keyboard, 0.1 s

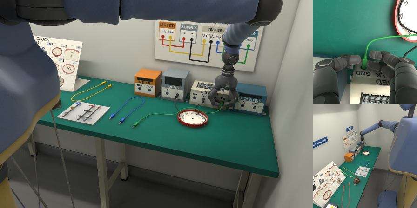R 367 619 1157, 1 100 3, -97 0 22, 20, tips 0 -22 159, 15 20 160, -15 20 160. Base. Camera 660, 2 47 88, 100 -4 0

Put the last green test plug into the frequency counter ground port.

> a1 r9 s3 z7
